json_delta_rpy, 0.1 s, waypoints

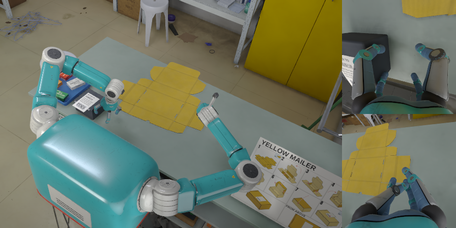R 604 -151 958, 68 34 -65, -35 -64 -69, 0, tips 0 20 113, 18 0 130, 0 23 129, -18 0 131. L 399 281 841, 2 31 -95, 70 -69 -21, 84, tips 0 52 123, 46 0 124, 0 -46 124, -52 0 123. Base. Camera -433 -501 2072, 61 31 -73, 53 -84 9

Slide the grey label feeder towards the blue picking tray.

{"right": {"position": {"x": 21.9, "y": 16.7, "z": -7.0}, "rotation": {"roll": -0.8, "pitch": 0.8, "yaw": 0.1}, "thumb": {"thumb_x": 0.0, "thumb_y": 0.5, "thumb_z": -0.4}, "index": {"index_x": -0.1, "index_y": 0.0, "index_z": 0.0}, "middle": {"middle_x": 0.0, "middle_y": -3.1, "middle_z": -0.8}, "ring": {"ring_x": 0.6, "ring_y": 0.0, "ring_z": 0.1}}, "left": {"position": {"x": 0.2, "y": 25.1, "z": -1.7}, "rotation": {"roll": -1.2, "pitch": 0.5, "yaw": 0.9}, "grip": 0.75, "thumb": {"thumb_x": 0.0, "thumb_y": 0.8, "thumb_z": 0.3}, "index": {"index_x": 10.8, "index_y": 0.0, "index_z": -1.2}, "middle": {"middle_x": 0.0, "middle_y": -11.3, "middle_z": -1.1}, "ring": {"ring_x": -0.3, "ring_y": 0.0, "ring_z": 0.0}}, "base": {"forward": 0.3, "left": 0.0, "turn_left": 0.1}}
